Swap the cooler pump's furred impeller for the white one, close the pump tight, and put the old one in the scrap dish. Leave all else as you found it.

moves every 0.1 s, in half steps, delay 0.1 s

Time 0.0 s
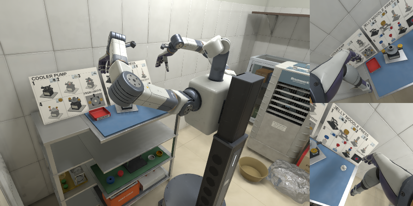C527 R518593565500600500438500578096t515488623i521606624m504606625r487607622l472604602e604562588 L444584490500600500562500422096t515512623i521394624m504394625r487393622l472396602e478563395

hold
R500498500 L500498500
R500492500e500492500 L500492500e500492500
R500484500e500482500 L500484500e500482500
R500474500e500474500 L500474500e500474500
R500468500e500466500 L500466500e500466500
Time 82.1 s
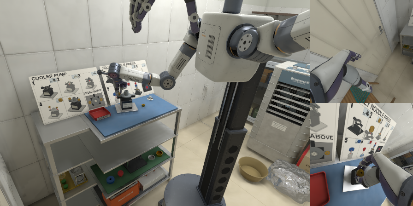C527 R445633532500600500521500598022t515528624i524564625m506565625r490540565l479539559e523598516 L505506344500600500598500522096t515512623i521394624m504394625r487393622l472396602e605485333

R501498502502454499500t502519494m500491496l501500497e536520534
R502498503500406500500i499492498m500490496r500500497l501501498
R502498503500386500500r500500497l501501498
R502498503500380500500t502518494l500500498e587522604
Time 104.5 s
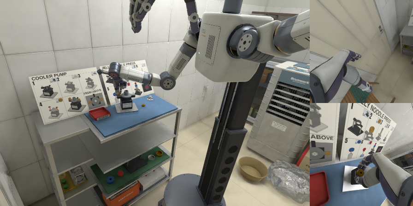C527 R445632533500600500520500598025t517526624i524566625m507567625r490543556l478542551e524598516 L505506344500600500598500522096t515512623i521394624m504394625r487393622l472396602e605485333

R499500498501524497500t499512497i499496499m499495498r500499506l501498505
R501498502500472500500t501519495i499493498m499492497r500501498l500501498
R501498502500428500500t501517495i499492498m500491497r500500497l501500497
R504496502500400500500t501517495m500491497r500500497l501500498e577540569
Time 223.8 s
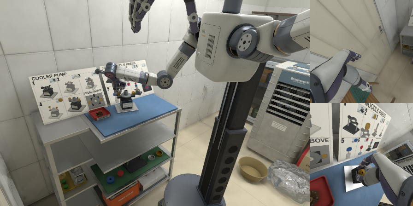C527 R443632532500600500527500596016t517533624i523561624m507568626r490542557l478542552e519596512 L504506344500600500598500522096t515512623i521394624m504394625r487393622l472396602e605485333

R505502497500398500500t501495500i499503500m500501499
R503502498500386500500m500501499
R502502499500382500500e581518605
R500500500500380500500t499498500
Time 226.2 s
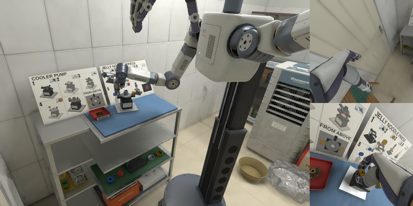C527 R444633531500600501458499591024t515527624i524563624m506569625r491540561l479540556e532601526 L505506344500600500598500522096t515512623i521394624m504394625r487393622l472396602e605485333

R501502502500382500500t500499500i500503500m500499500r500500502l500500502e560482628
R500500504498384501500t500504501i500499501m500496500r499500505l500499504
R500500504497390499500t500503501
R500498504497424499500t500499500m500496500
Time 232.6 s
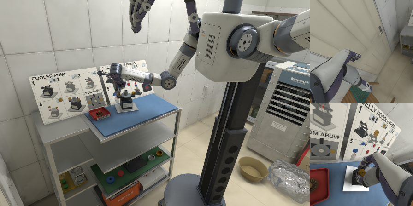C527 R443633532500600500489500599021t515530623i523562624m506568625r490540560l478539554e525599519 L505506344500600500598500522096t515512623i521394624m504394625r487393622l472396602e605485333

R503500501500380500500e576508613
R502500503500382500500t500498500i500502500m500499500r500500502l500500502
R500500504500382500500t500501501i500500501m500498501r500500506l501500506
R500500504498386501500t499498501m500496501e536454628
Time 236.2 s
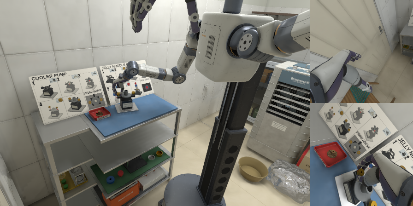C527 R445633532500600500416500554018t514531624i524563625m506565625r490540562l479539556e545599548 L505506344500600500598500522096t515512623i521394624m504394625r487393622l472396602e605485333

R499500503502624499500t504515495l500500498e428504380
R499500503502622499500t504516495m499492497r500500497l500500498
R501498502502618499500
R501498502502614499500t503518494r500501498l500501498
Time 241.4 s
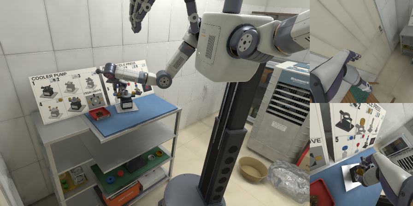C527 R445633532501600500535500594018t521531624i523564625m506563624r490543556l478542551e518595512 L505506344500600500598500522096t515512623i521394624m504394625r487393622l472396602e605485333

R502500503500404500500t500497500i500503500m500503500r500499500e573536567
R501500502498388501500
R503500501498380501500t499499500i500501500
R502500499500380500500e579506613
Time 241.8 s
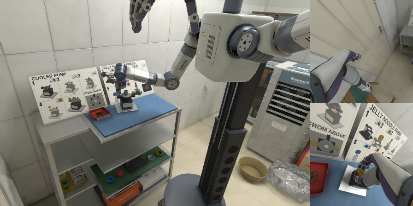C527 R445633533501600500470500595024t521527624i523567625m506566624r490542556l478542551e531601524 L505506344500600500598500522096t515512623i521394624m504394625r487393622l472396602e605485333

R502500499500378500500
R502500499498380501500t494499500i500497500m500498501r500498507l501497507
R502498499498384501500t495503499i500499500m500499500r500498510l501497509
R502498499498396501500t497510498i500496499m500497499r500499506l501498506e519444620
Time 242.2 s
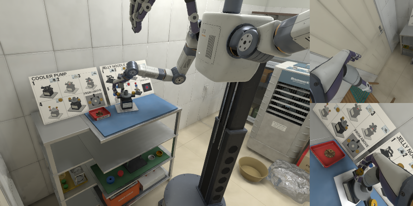C527 R445633533501600501409500541023t519527624i524566625m506565625r490541560l479540554e544600547 L505506344500600500598500522096t515512623i521394624m504394625r487393622l472396602e605485333

R501498502498456501500t497517496i499493498m500494497r500501499l500501499
R502498499497532502500t499517495i499491497m500493497r500500497l501500497
R501500497498588501500t500517495i498490497m500493498r500500497l501501497
R499500498500610500500i498489497m500492498r500500497l501501498
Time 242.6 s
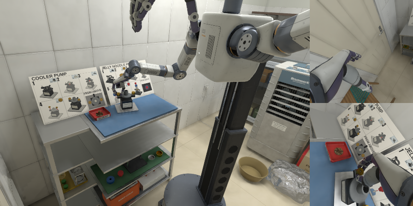C527 R446633533500600500404500529018t517532624i524565625m506564624r490540561l479539556e546595557 L505506344500600500598500522096t515512623i521394624m504394625r487393622l472396602e605485333

R497500499502618499500l500500498
R497500499502618499500t502517494r500501497l500500498e435512378
R498500501502620499500i498491497m499494497l500500498
R498500501502618499500
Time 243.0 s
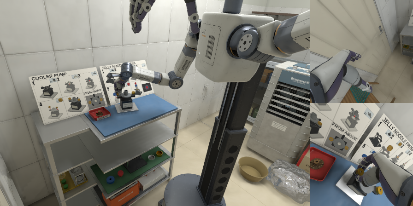C527 R445633532500600499457501590018t517531624i524564625m506563624r490541558l479540553e538602532 L505506344500600500598500522096t515512623i521394624m504394625r487393622l472396602e605485333

R498500501502614499500m500495498r499501498l500501499
R498500501502602499500t502516495i499493498m500496499
R500500500502542499500t501507498i500497499m500498499r500501500e466482479
R501500502502466499500t500499500i500501500m500500499r501499501l500499501
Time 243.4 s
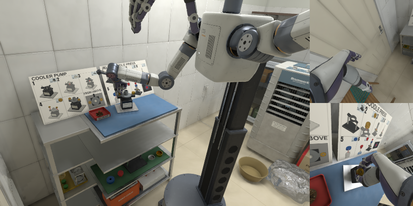C527 R445633532500600500529500596018t517531624i523564625m506563624r490542556l478541552e521597513 L504506344500600500598500522096t515512623i521394624m504394625r487393622l472396602e605485333

R500500504500410500500t500496500i500502500m500502500
R502500503500388500500
R503500501500380500500m500502500e587522603
R502500499498378501500
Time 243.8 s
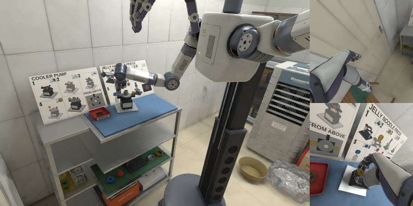C527 R446633533501600501470500595024t518527624i523567625m506565624r491541558l478540553e531601522 L505506344500600500598500522096t515512623i521394624m504394625r487393622l472396602e605485333

R499500498498378501500
R500500500498378501500t497502500i500498500m501499501r499499507l501499506e556472633
R502498499498382501500t498502500i500499500m501501501r499499508l501499507
R502498499498394501500t498509498i500497499m500498499r499500505l500500504
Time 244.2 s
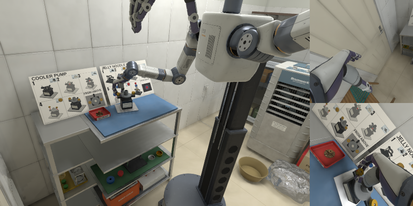C527 R445633533501600501409500542023t519527624i524566625m506565624r490540561l479539556e544600546 L505506344500600500598500522096t515512623i521394624m504394625r487393622l472396602e605485333

R501498502498454501500t497515496i499493498m499494498r500501498l500501498
R501500502498530501500t495518495i499492498m500492497r500500497l501500497
R500500500498586501500i499491498m500493498r500500497l501501498
R500500500501610502500t500516495r500500497l501501498
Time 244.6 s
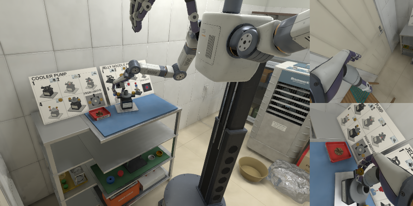C527 R446633533500600500404500529018t519532623i524565625m506564624r490540562l479539556e546596556 L505506344500600500598500522096t515512623i521394624m504394625r487393622l472396602e605485333

R498500501503618501500t500511497i499493499m500495499l500500498e451530375
R498500501502618499500r500501497l500500498e431510392
R498500501502618499500t501513496i498492498m500494498r500501497l500500498e418490415
R499500503502618499500i498493498m500495498l500501498
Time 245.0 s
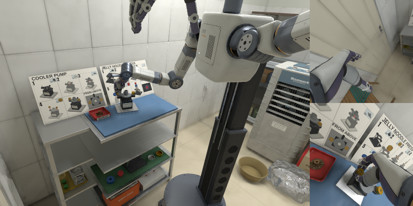C527 R445633532500600500457500590018t519531624i524564625m506564625r490541559l479540554e538602532 L505506344500600500598500522096t515512623i521394624m504394625r487393622l472396602e605485333

R499500503502614499500t501512496i498494498r500501498l500501498
R498500501500604500500m500497499
R500500500502542499500t500505499i500498500m500499500r500501500l500499500
R501500502502466499500t500499500i501501500m500501500r500499501l500499501
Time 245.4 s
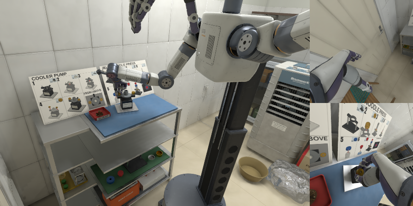C527 R445633532500600500529500596018t519531624i523564625m506563624r490542556l478541551e521597516 L504506344500600500598500522096t515512623i521394624m504394625r487393622l472396602e605485333

R502500503500410500500t500497500i500502500m500502500
R502500503498388501500t500497500i500503500m500503500
R503500501500380500500m500502500
R502500499500378500500i500501500e580506615
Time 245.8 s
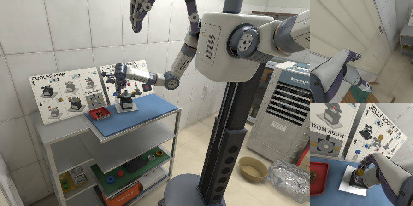C527 R445633533500600500470500595025t520527624i524567625m506566625r490541557l478540552e530601524 L505506344500600500598500522096t515512623i521394624m504394625r487393622l472396602e605485333

R499500498500378500500
R500500500498380501500t495502501i500496500m500498501r500499507l501499506
R502498499498382501500t496502500i500498500m500500501r500499508l501499507
R502498499497394502500t496501500i500498500m500499500r500500507e522440624
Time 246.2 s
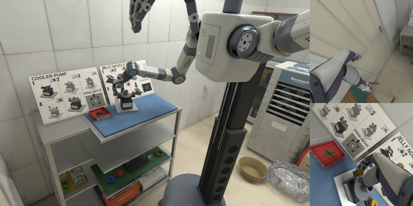C527 R445633533501600501409500542023t519528624i524566626m506566625r490540561l479539556e544600547 L505506344500600500598500522096t515512623i521394624m504394625r487393622l472396602e605485333

R501498502498456501500t495504499i500497499m500498499
R502500503498532501500t496510497i499494498m500494497r500501498l500501498
R501502497498586501500t501516495i499491497m500493497r500500497
R498502497500610500500t503517495i498490497m500493498l501500497
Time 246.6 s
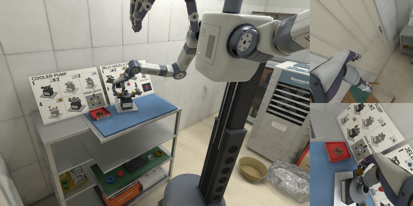C527 R446633533500600500404500529019t515531624i524565625m506564624r490541564l479540558e546595558 L505506344500600500598500522096t515512623i521394624m504394625r487393622l472396602e605485333

R499500498500618500500t504517495i498490497r500500497l501501498
R497500499500620500500t505517495l501501498e436516377
R497500499502620499500r500500497l500500498
R497500499502620499500r500500497l500500498
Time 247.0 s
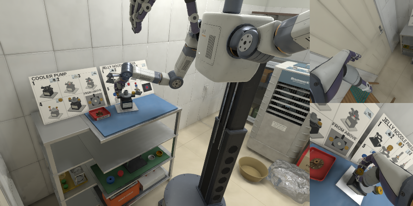C527 R446633532500600499457501590018t517531624i524565625m506562624r491541561l479541555e538602533 L505506344500600500598500522096t515512623i521394624m504394625r487393622l472396602e605485333

R496500500502612499500
R497500502502602499500t503515495i499492498m500496498l500500498
R497500502502542499500t501506498i499497499m500498499l501500500e464480480
R498500504502466499500t500499500i500501500m500501500r500500501l500500501
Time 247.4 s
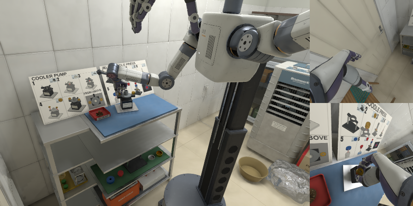C527 R445633532500600500529500596018t518531624i524565625m506562624r491540558l479540553e522597514 L505506344500600500598500522096t515512623i521394624m504394625r487393622l472396602e605485333

R500500504500412500500t500497500i500502500m500502500
R500500504498388501500t500497500i500503500m500503500
R501500502500380500500t500499500e584522603
R500500500500378500500i500501500
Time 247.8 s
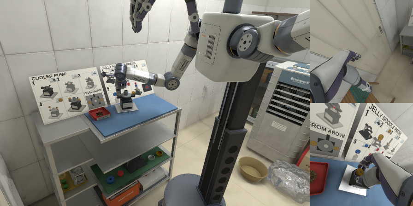C527 R446633533501600500470500595024t517527624i524567625m506565624r491540560l479540554e531601523 L505506344500600500598500522096t515512623i521394624m504394625r487393622l472396602e605485333

R499500498500378500500i500499500e569488627
R500500500498380501500t498503500i500497500m500499501r499500507l500499506
R501498502498382501500i500496500m500498501
R501498502497392502500i500499500m500500501r500500505l500499504
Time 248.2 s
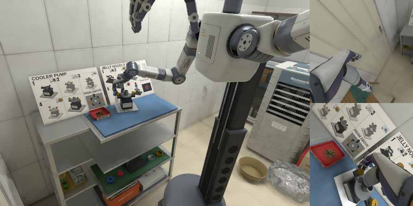C527 R445634533501600501409500542023t519528624i524567625m506565625r490540563l479539557e544600547 L505506344500600500598500522096t515512623i521394624m504394625r487393622l472396602e605485333

R501498502498458501500t496508498i499497499m500497499r500500499l500500499
R501500502498534501500t496514496i499493498m500493497r500500497l501500497
R501500502498556501500t494516494i499492497m500492496
R501498502501532502500t497516495i499491498m500491497r500500497l501501497
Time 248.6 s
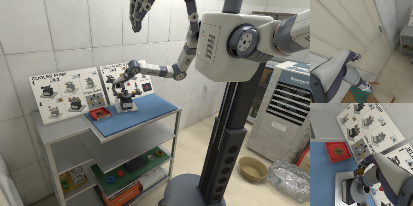C527 R446633532500600500404500529018t520532624i524565625m506565625r490540564l479539557e546596556 L505506344500600500598500522096t515512623i521394624m504394625r487393622l472396602e605485333

Rt498512497i499493499m500493498r500500497
Rt499513496i499492498m500492497l500500498
Rt500516495m500491497r500500497l500500498
R499500503500508500500t500516495l500500498
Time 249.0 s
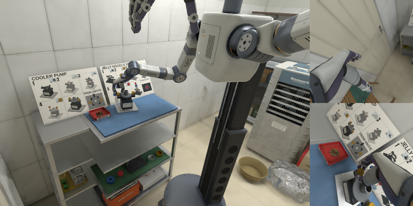C527 R446633532500600500407499537018t519532624i524564625m506565625r490540561l479540555e546598551 L505506344500600500598500522096t515512623i521394624m504394625r487393622l472396602e605485333

R499500503500528500500t500515495r500501497l500501498e489508476
R499498503500544500500i498493498m500493497l500501498
R498498501500552500500t500514495r500501498
R498500501500556500500t499513496i498494498m499494497r500501499l500501499
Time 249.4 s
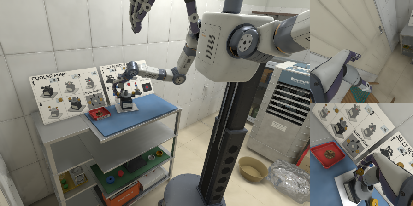C527 R445633532500600500417500556018t520531624i524564625m506564625r490541557l478541552e545600547 L505506344500600500598500522096t515512623i521394624m504394625r487393622l472396602e605485333

R498500501502556499500t499510497i499495499m499495498l500501499
R498498501502554499500t499511497r500501499
R498498501500554500500r499501499
R499500503500548500500t500512497r499501499
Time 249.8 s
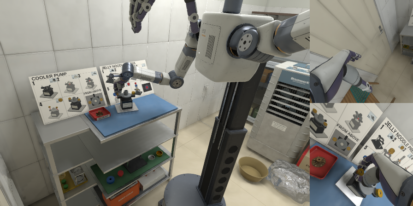C527 R445633532500600500445500583018t520531624i524564625m505564625r490542556l478542551e539602534 L505506344500600500598500522096t515512623i521394624m504394625r487393622l472396602e605485333

R499500503502528499500
Rt501513496r500501500
Rt501514495
hold
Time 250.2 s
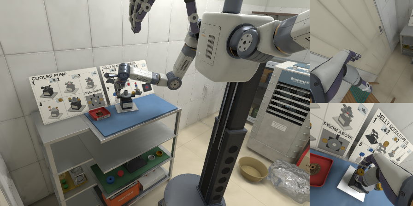C527 R445633532500600501460499592018t520530624i524563625m505563625r490543556l478542551e535602528 L505506344500600500598500522096t515512623i521394624m504394625r487393622l472396602e605485333

R501500502500500500500t500515495i499495498m500495498
R498500501500516500500t500516495i499494498m500494498
R498498501500538500500t500517495i499493498e472494475
R498498501500550500500
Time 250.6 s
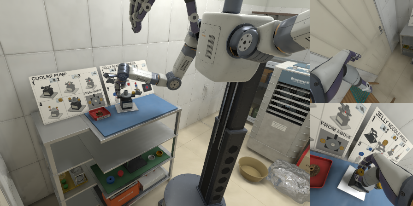C527 R445633532500600501467500595017t520531624i524563625m505563625r490543556l478542551e534602526 L505506344500600500598500522096t515512623i521394624m504394625r487393622l472396602e605485333

R499500503500554500500
R501500502500556500500
R503500501500556500500t501515495i499495498
R504500500499556498500t501514496i499497499
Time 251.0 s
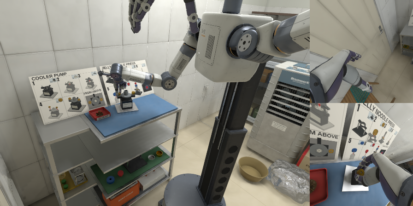C527 R444633532500600501505499600017t520531624i524562625m506566626r490543556l478542551e526600518 L504506344500600500598500522096t515512623i521394624m504394625r487393622l472396602e605485333

R506500501499554498500t502513496i499498499
R507500500499538498500m499491496
R510500496499518498500i500499500
Rt499510497i500497499m498489496
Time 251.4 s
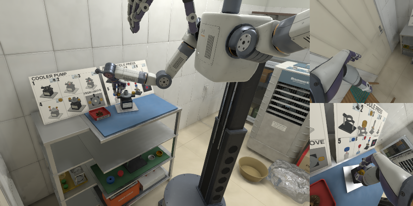C527 R444633533500600501535500594014t522535623i523560624m507567626r490543556l478542551e518595512 L504506344500600500598500522096t515512623i521394624m504394625r487393622l472396602e605485333

R511500495
Rt495511497m498489496
R511502495499486498500t495510497m498490496
R511502495499452498500t494504499i500502501m499494498r500498502l500499501
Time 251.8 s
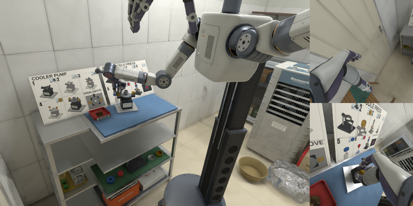C527 R444633533499600501535499594013t522535623i523559623m507567626r490543556l478542551e518595512 L504506344500600500598500522096t515512623i521394624m504394625r487393622l472396602e605485333

R512502497499418498500t494495500i500507501m499499498r500499504l501498505e568534554
R512500497499396498500t493491501i501509502m500502500r500499506e583536578
R512502500499386498500t491490501m500504500r500499505e586528595
R506502501499380498500t493494500l500500502e582516607
